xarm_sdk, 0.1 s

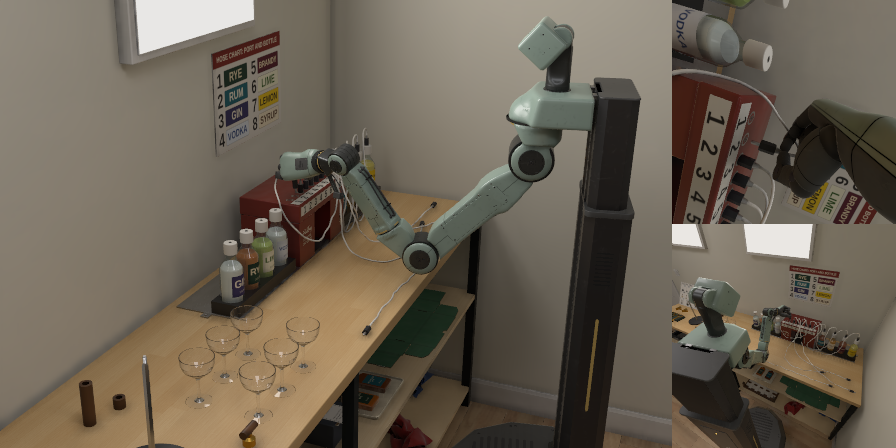R 762 -158 268, 29 -88 -38, 95 31 1, 0, tips 23 44 129, 25 63 131, 8 54 78, -13 51 70. Base. Camera 155 2368 1125, 17 -91 -37, -98 -19 0
arm.set_servo_cartesian([762.3, -157.9, 267.8, 178.4, 67.8, 106.5])
arm.set_gripper_position(0)
arm.move_thumb(23.0, 44.1, 128.8)
arm.move_index(25.3, 62.9, 131.5)
arm.move_middle(8.2, 53.7, 78.1)
arm.move_ring(-13.4, 51.0, 69.5)
base.move(0.0, 0.0, 0.0)

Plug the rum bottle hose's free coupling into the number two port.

arm.set_servo_cartesian([760.5, -157.5, 265.6, 167.2, 70.3, 95.6])
arm.move_thumb(22.9, 47.4, 127.5)
arm.move_index(26.0, 58.6, 129.0)
arm.move_ring(-13.4, 51.0, 69.6)
base.move(0.1, 0.0, 0.0)
